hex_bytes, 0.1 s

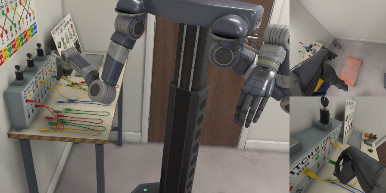R -425 759 1463, -38 92 -1, -6 -1 100, 0, tips 17 36 106, 19 53 108, 7 44 66, -10 42 59, -21 41 54. L 320 480 765, 0 100 0, 58 0 81, 96, tips 15 12 123, 21 -106 124, 4 -106 125, -13 -107 122, -28 -104 102. Base. Camera 885, 2 50 87, 100 -5 0

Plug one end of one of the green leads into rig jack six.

7D57E187A7DB815820FFF800800800800800800800800800800800800800800800800800800800800800000800800800800800800800800800800800800800800800800800800
